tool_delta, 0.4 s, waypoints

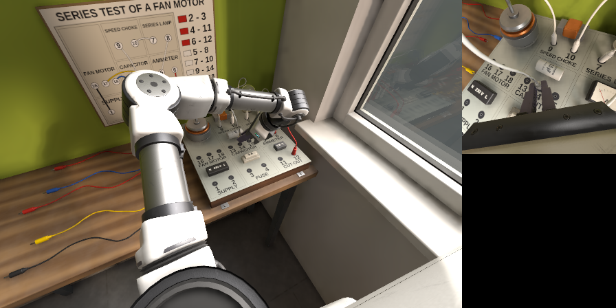R 39 493 528, -58 77 27, 42 0 91, 11. Base. Camera 567, 0 74 68, 100 0 0

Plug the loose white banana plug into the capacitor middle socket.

R496500505500500500489 B500500500
